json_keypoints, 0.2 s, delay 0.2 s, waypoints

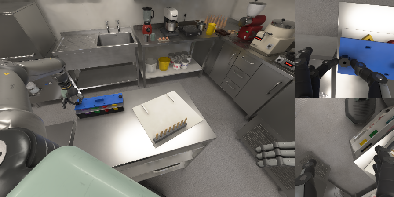R 377 -304 367, 0 0 -100, 0 100 0, 126, tips 0 -75 145, 23 74 147, 0 74 147, -23 74 147. L 404 735 111, -2 2 -100, 65 -76 -3, 24, tips 0 21 145, 23 -78 146, 0 -21 147, -23 -78 145. Base. Head 25 47. Camera 125 35 753, 61 29 -74, 43 -90 0
{"right": {"points": [377.0, -303.7, 487.2, 376.9, -376.7, 367.2, 377.0, -230.6, 367.2], "thumb": [0.0, -75.3, 145.1], "index": [23.0, 73.6, 146.7], "middle": [0.0, 73.6, 146.7], "ring": [-23.0, 73.6, 146.7]}, "left": {"points": [406.6, 733.1, 231.2, 418.5, 718.0, 110.7, 389.7, 751.8, 111.8], "thumb": [0.0, 21.4, 144.7], "index": [23.0, -77.9, 145.5], "middle": [0.0, -20.8, 146.5], "ring": [-23.0, -77.9, 145.2]}, "base": [0.0, 0.0, 0.000], "head": [0.443, 0.824]}

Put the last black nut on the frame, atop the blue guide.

{"right": {"points": [377.7, -303.7, 487.0, 377.7, -376.6, 367.0, 377.8, -230.5, 367.1]}, "left": {"points": [405.8, 735.6, 230.5, 427.9, 724.8, 110.3, 381.0, 745.1, 110.7], "thumb": [0.0, 25.7, 144.7], "index": [23.0, -81.8, 143.5], "middle": [0.0, -25.4, 146.5], "ring": [-23.0, -81.9, 143.3]}, "base": [-0.1, 0.0, 0.000], "head": [0.441, 0.824]}
